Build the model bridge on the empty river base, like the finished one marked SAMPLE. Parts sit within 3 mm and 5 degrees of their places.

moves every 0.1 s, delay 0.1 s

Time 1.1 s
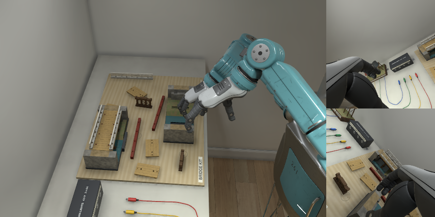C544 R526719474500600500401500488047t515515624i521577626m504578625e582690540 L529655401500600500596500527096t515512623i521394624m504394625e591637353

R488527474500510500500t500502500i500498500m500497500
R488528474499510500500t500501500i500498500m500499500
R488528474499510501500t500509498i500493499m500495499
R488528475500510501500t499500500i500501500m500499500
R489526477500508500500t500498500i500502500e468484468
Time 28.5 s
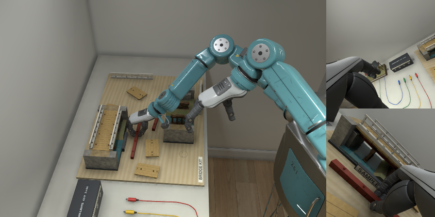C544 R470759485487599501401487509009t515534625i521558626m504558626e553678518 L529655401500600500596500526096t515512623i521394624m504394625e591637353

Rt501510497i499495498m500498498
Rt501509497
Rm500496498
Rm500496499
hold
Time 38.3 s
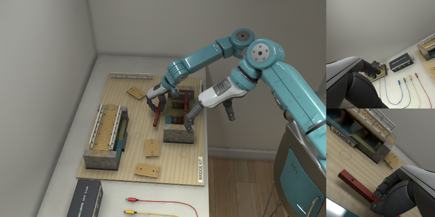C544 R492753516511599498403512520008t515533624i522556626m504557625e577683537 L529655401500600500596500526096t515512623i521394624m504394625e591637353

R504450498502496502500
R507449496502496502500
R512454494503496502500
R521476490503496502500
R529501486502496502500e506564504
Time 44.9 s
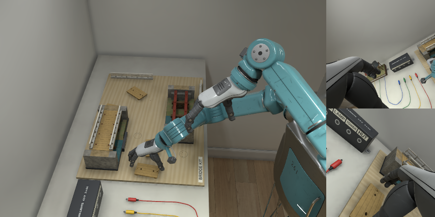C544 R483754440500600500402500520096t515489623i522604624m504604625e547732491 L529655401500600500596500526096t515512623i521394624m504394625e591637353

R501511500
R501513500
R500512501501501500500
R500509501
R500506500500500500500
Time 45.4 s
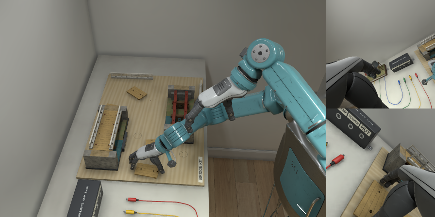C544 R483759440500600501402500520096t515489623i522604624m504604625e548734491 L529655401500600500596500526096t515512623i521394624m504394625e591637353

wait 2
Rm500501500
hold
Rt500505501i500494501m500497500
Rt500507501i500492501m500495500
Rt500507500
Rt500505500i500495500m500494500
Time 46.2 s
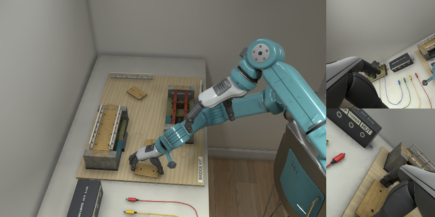C544 R483760440500600500402500520095t515492624i522601625m504603625e549734491 L529655401500600500596500526096t515512623i521394624m504394625e591637353

Rt500499500i499500500m500494500
Rm500494500
Rm500494500
Rm500494500
Rt500502500m500499500
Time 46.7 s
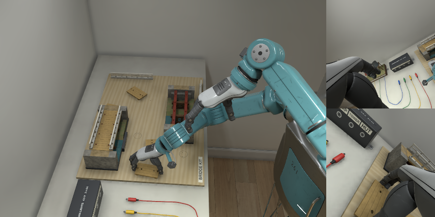C544 R483760440500600500402500520088t515494624i521597625m504596625e549734491 L529655401500600500596500526096t515512623i521394624m504394625e591637353

Rt500507501i500497500m500499500
Rt500511502i500494501m500498501
Rt500512502i500493501m500496501
hold
Rm500495500
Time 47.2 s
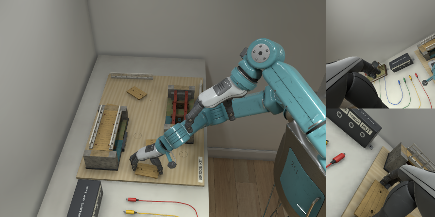C544 R483760440500600500402500520084t516496625i521595626m504595625e549734491 L529655401500600500596500526096t515512623i521394624m504394625e591637353

Ri500494501
hold
hold
R502491503e498494505
R505481508
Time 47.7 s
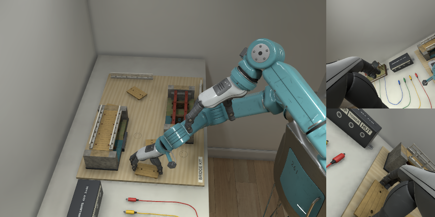C544 R483760440500600500402500520084t516496625i521595626m504595625e549734491 L529655401500600500596500526096t515512623i521394624m504394625e591637353

R510473517500499500500
R516472525
R520472532500498500500
R523473535500497500500
R524475537500496500500
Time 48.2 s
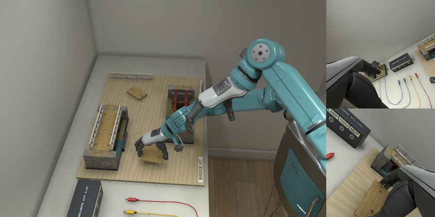C544 R489747450500600500402500518084t516496625i521595626m504595625e550729502 L529655401500600500596500526096t515512623i521394624m504394625e591637353

R524477539500496499500
R524479539500496499500
R525481540500496499500
R526484541500497499500e535473543
R525487540500497500500t499511501
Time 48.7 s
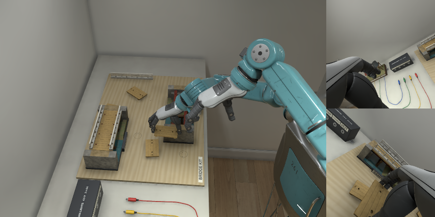C544 R502735471500600500401500511084t516496625i521595626m504595625e562722522 L529655401500600500596500526096t515512623i521394624m504394625e591637353

R519494531501498500500e539462535
R513501521e531467524
R510504515500499499500e524479515
R509505513e519501508
R508508513e515520502
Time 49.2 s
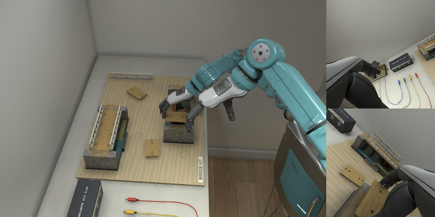C544 R511733486500600501400500508084t515496625i521595626m504595625e580705539 L529655401500600500596500526096t515512623i521394624m504394625e591637353

R507515511e512527498
R504516507e510522498
hold
hold
R500500500
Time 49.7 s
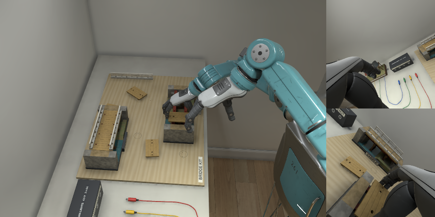C544 R514738490500600500400500507084t515496625i521595626m504595625e586715538 L529655401500600500596500526096t515512623i521394624m504394625e591637353

hold
R500502500
R500505499500500501500
R501507499499500501500
R500506500
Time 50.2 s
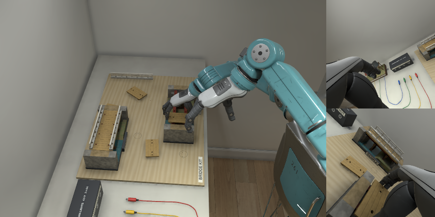C544 R514740490500600500400500507084t515496625i521595626m504595625e586716538 L529655401500600500596500526096t515512623i521394624m504394625e591637353

R500505500
R500504500
R500503500
R500503500
R500503500
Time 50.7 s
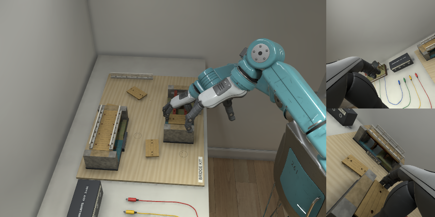C544 R514742490499600500400499507084t515496625i521595626m504595625e587718538 L529655401500600500596500526096t515512623i521394624m504394625e591637353

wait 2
Rt501508501i500496500m500496500
R500499500t500503500i500498500m500499500
Rt500499500i500501500m500501500
Rt500499500i500501500m500502500
Rt500498500i500502500m500502500
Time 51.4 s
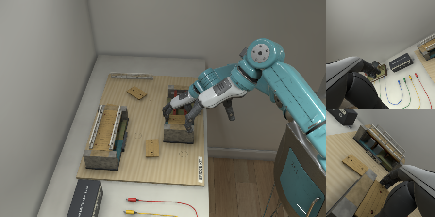C544 R514742490499600500400500507086t515495624i521596626m504596625e587718538 L529655401500600500596500526096t515512623i521394624m504394625e591637353

Rt500498500i500503500m500503500
Rt500495499i500506500m500507500
Rt500497500i500505500m500507500
Rt500498500i500503500
Ri500501500
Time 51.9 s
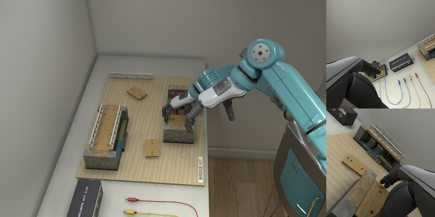C544 R514742490499600500400499507096t515490624i521602625m504603625e587718538 L529655401500600500596500526096t515512623i521394624m504394625e591637353

R500498500i500501500
R499487499500499500500
R497475498500496500500
R492468494500486500500
R487468489500476500500
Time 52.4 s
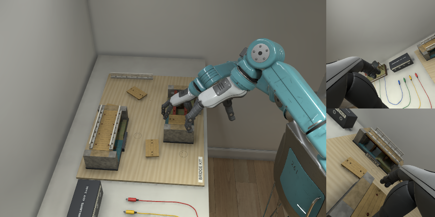C544 R513737490499600500400499505096t515490624i521603625m504604625e585715538 L529655401500600500596500526096t515512623i521394624m504394625e591637353

R484477487500473500500
R484488486500474500500
R483496487500475500500e501424501
R480500486500473500500e492424490
R477505481499469500500
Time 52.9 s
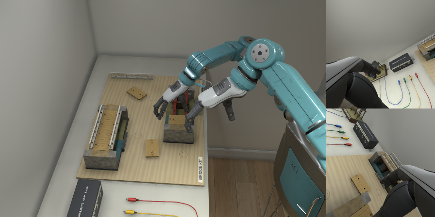C544 R506727484500600500408500461096t515490624i521603625m504604625e583688540 L528655401500600500596500526096t515512623i521394624m504394625e591637353

R475510480499467500500
R476514482499467501500
R478517483499467501500
R481520485500466500500
R484524487500466500500
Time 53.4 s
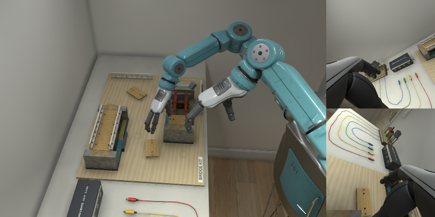C544 R494732474500600500445500417096t515490624i521603625m504605625e567672529 L529655401500600500596500527096t515512623i521394624m504394625e591637353

R486527488499467501500
R489532491499469501500
R492535493500474501500
R495533496500484501500
R498525498
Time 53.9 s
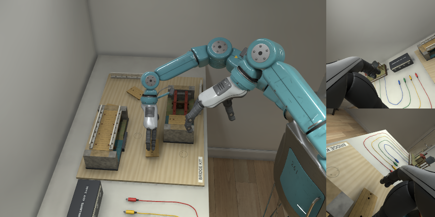C544 R487747468500600500498500400096t515490624i521603625m504605625e549681514 L529655401500600500596500526096t515512623i521394624m504394625e591637353

R500513500500499500500
hold
hold
R500505501501500500500
R500511501
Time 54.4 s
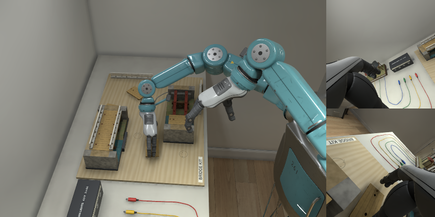C544 R487754468500600499504499400096t515490624i521603625m504605625e547685511 L529655401500600500596500526096t515512623i521394624m504394625e591637353

R500513500
R500512500
R500509500
R500505500
R500502500
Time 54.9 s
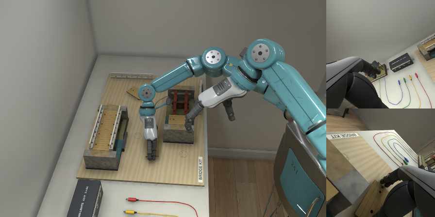C544 R487759468500600500504500400096t515490624i521603625m504605625e546687510 L529655401500600500596500526096t515512623i521394624m504394625e591637353

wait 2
Rt500507501i500497500m500495500
Ri500497500
Rt500506500m500494500
Rt500499500i500505499m500494501
Ri500506498m500494500
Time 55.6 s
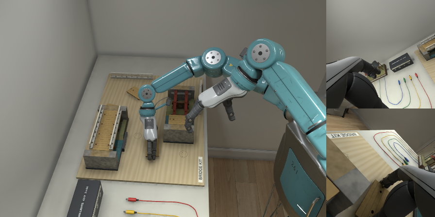C544 R487760468500600500504500400089t515495624i521598627m504600625e546687510 L529655401500600500596500526096t515512623i521394624m504394625e591637353

hold
Rm500495500
Rm500495500
Rm500495500
Rt500503500i500503499m500499500
Rt500507501i500501500m500499500
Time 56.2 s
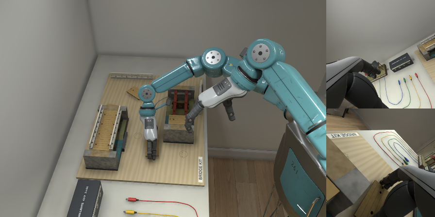C544 R487760468500600500504500400089t515493624i521599626m504594625e546687510 L529655401500600500596500526096t515512623i521394624m504394625e591637353

Rt500511502i500498500m500498500
Rt500511502i500497501m500496501
Ri500496501m500494500
Rm500492500
R499501500t499508501
hold
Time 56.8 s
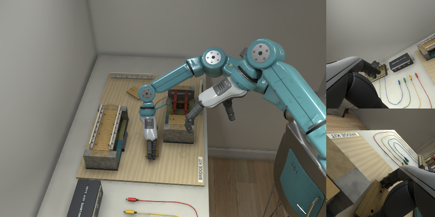C544 R487760468500600500504500400085t516497625i521598627m504596625e546687511 L529655401500600500596500526096t515512623i521394624m504394625e591637353

Rm500493500
R500495500
R500484500
R501470501
R502458502
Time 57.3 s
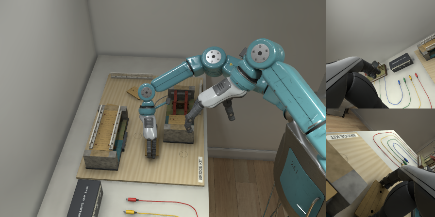C544 R486757468500600500504500400085t516497625i521597627m504596625e546686511 L528655401500600500596500526096t515512623i521394624m504394625e591637353

R504452504
R505449507
R510452513500503500500
R517457521500510500500e528482525
R523465528500519499500
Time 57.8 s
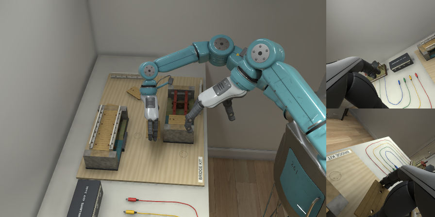C544 R488735470500600500503500400085t515497625i521597627m504596625e552676516 L529655401500600500596500526096t515512623i521394624m504394625e591637353

R524471529500526499500
R522476527500531499500
R521478525500533500500
R521478525500533500500
R521478525500533500500
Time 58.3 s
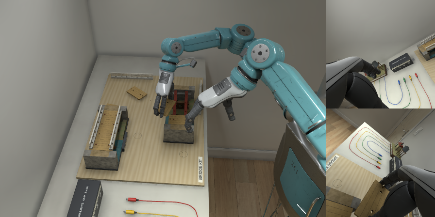C544 R501717486500600501456501410085t515497625i521597627m504596625e574677535 L529655401500600500596500526096t515512623i521394624m504394625e591637353

R521478526500533499500
R521479527500533499500t498509501m501493500
R519492524500533499500
R515513519500533500500
R511531514501533499500e512539499
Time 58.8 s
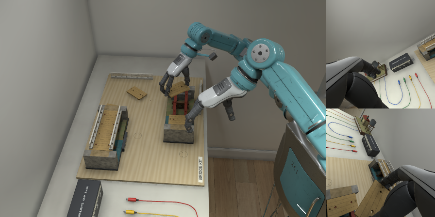C544 R511708499500600500413500451085t515497625i521597627m504596625e585698541 L529655401500600500596500526096t515512623i521394624m504394625e591637353

R506540509501533499500e513529499
R504543505500529499500
R502545502500522500500
R501542501500513500500
R501534501500506500500t501509501
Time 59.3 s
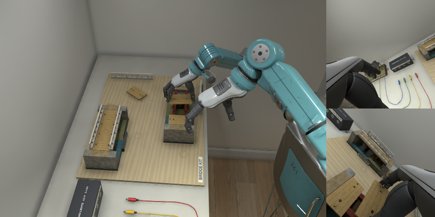C544 R515728503500600500400500502085t514497625i521597627m505596625e591715540 L529655401500600500596500526096t515512623i521394624m504394625e591637353

R500522500
R500510500
hold
hold
R500503500498500501500
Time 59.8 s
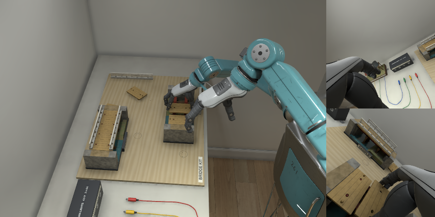C544 R515738504500600500400500507085t515497625i521597627m505596625e594721539 L529655401500600500596500526096t515512623i521394624m504394625e591637353

R500506501496500501500
R500506501497500501500
R500505500
R500504499
R500504500
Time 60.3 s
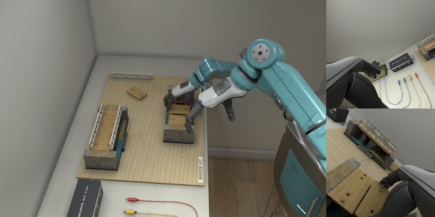C544 R515741504499600496400499507085t515497625i521597627m505596625e596724538 L529655401500600500596500526096t515512623i521394624m504394625e591637353

R500503500
R500503500
hold
hold
hold
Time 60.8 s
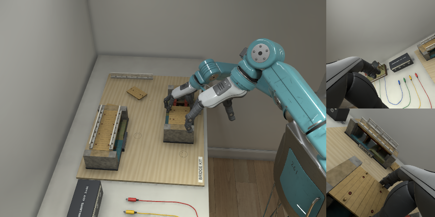C544 R515742504499600496400499507085t515497625i521597627m505596625e597725538 L529655401500600500596500526096t515512623i521394624m504394625e591637353

Rt500504501i500499500m500496500
R500499500t500499500i500499500m500499500
Ri500501500m500501500
Rt500499500i500502499m500502500
Rt500499500i500502499m500503500
Rt500498500m500503500
Rt500497500i500503500m500505500
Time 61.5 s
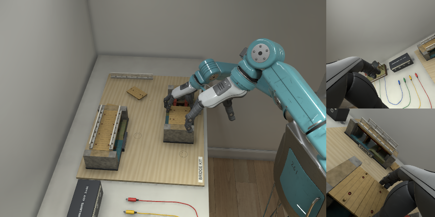C544 R515742504499600496400499507089t515494625i521598626m504598625e597725538 L529655401500600500596500526096t515512623i521394624m504394625e591637353

Rt500497499i500504499m500506500
Rt500497499
hold
R500498500i500502500
R500490500
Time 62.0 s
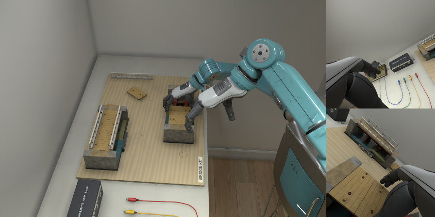C544 R515742504499600496400499507096t515490624i521603625m504604625e597724538 L529655401500600500596500526096t515512623i521394624m504394625e591637353

R500483500
R500487500
hold
hold
hold
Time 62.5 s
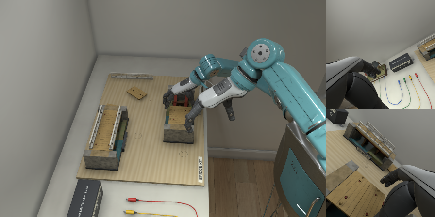C544 R515737504499600496400499507096t515490624i521604625m504605625e595722539 L529655401500600500596500526096t515512623i521394624m504394625e591637353

R500498500 L500501500
R500494500e499500498 Le500496497
R500490500e498498496 Le500492495
R501486500e498494496 Le500489494
R501484500e498491496 Le500489494
R500483500e498489497 Le500488494
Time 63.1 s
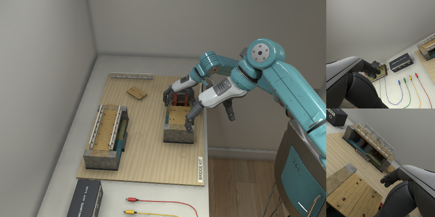C544 R515733504499600496400499507096t515490624i521604625m504605625e594721537 L529655401500600500596500527096t515512623i521394624m504394625e591634352

R500484500e499488497 Le500488494
R499486500e499489497 Le500489496
R499490500e498493497 L500499500e501491497
R500495500e498498497 Le501495499
R500498500e498501498
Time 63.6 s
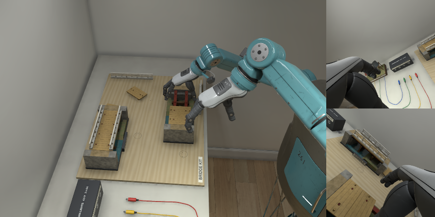C544 R515725504499600496400499507096t515490624i521604625m504605625e593715536 L529655401500600500596500526096t515512623i521394624m504394625e591628349

hold
L500499500
hold
hold
B503501499
B512504497
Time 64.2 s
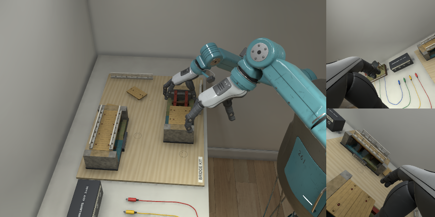C544 R515725504499600496400499507096t515490624i521604625m504605625e593716535 L529655401500600500596500526096t515512623i521394624m504394625e592628349

B525508494
B539511491
B549514489
B555516487
B557517487
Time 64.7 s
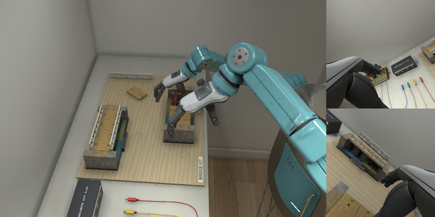C544 R504725499499600496400499510096t515490624i521604625m504605625e582716528 L515655396500600500597500524096t515512623i521394624m504394625e576628342

B554516487
B547514489
B537511491
B524507494
B510503498
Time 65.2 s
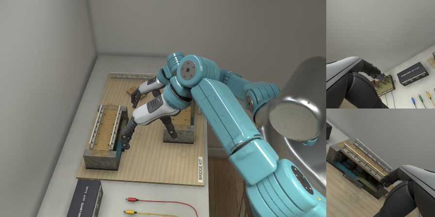C544 R482725490499600496401499514096t515490624i521604625m504605625e562716516 L489656387500600500598500520096t515512623i521394624m504394625e548628330

hold
hold
R500500500
hold
hold
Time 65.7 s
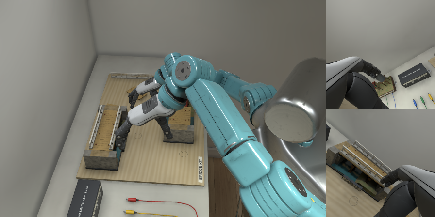C544 R481725489499600496401499515096t515490624i521604625m504605625e561716515 L487655386500600500598500519096t515512623i521394624m504394625e546628330

hold
R491500509
R480500518
R471503526500502500500
R466506531501503500500
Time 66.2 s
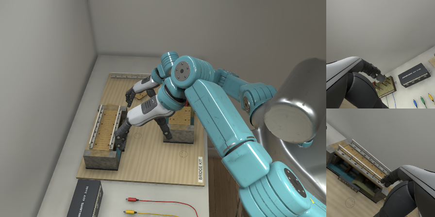C544 R477725493499600496401499515096t515490624i521604625m504605625e559714516 L487655386500600500598500519096t515512623i521394624m504394625e546628329

R463509534501504500500
R462511535501505500500
R462514535502506500500
R463517534502505501500
R466523531502505501500
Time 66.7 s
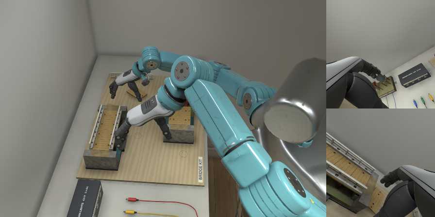C544 R458730510500600498402501522096t515490624i521604625m504605625e549705516 L487655386500600500598500519096t515512623i521394624m504394625e546628329

R469530528501505500500
R475537521501505500500
R482540514
R490536508502502500500
R495528504
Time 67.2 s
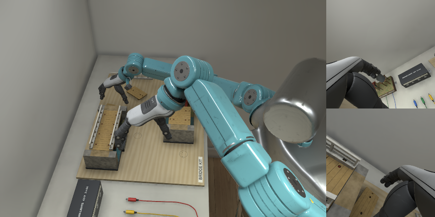C544 R443746523500600499405501530096t515490624i521604625m504605625e537710507 L487655386500600500598500519096t515512623i521394624m504394625e546628329

R498516500
R500506500
hold
hold
R499505500
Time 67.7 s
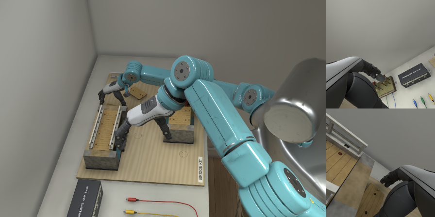C544 R442754524500600500405500531096t515490624i521604625m504605625e536713505 L487655386500600500598500519096t515512623i521394624m504394625e546628329

R499510500
R500513500
R500512500
R500509500
R500505500
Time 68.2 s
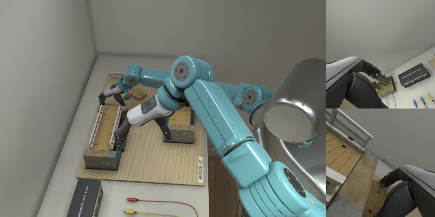C544 R442758524500600500405500531096t515490624i521604625m504605625e536714504 L487655386500600500598500519096t515512623i521394624m504394625e546628329

hold
R500501500
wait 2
Rt500506501i500495501m500497500
Rt500508501i500493501m500494500
hold
